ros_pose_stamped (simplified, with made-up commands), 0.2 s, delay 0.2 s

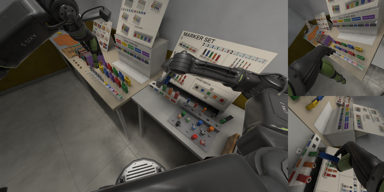R 521 -270 176, 25 -52 -82, 94 33 7, 7, tips 15 32 124, 15 62 125, 7 45 63, -10 43 56, -22 42 51. L 556 99 300, 0 0 -100, -100 0 0, 96, tips 15 12 123, 21 -106 124, 4 -106 125, -13 -107 122, -28 -104 102. Base. Camera 100 -18 522, 64 -14 -75, -21 -98 0
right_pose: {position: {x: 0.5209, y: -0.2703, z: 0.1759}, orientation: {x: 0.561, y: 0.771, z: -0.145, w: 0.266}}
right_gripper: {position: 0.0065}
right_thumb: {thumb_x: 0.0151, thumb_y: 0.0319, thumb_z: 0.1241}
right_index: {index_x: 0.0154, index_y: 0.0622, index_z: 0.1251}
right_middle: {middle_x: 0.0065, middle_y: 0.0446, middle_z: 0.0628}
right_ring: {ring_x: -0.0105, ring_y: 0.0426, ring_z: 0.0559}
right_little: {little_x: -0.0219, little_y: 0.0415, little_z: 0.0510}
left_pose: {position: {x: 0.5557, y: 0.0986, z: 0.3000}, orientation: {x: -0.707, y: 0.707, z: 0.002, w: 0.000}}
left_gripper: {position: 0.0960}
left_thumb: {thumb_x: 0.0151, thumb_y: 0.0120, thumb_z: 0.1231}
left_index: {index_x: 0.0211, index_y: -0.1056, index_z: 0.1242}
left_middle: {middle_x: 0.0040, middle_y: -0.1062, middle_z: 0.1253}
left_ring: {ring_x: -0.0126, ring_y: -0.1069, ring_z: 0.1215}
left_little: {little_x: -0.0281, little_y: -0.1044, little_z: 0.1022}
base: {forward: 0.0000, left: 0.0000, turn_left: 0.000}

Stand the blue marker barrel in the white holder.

right_pose: {position: {x: 0.5664, y: -0.2314, z: 0.1259}, orientation: {x: 0.525, y: 0.709, z: -0.231, w: 0.411}}
right_gripper: {position: 0.0000}
right_thumb: {thumb_x: 0.0161, thumb_y: 0.0439, thumb_z: 0.1208}
right_index: {index_x: 0.0172, index_y: 0.0496, index_z: 0.1212}
right_middle: {middle_x: 0.0065, middle_y: 0.0447, middle_z: 0.0628}
right_ring: {ring_x: -0.0107, ring_y: 0.0429, ring_z: 0.0555}
right_little: {little_x: -0.0215, little_y: 0.0415, little_z: 0.0510}
left_pose: {position: {x: 0.5555, y: 0.0998, z: 0.3000}, orientation: {x: -0.707, y: 0.707, z: 0.002, w: 0.000}}
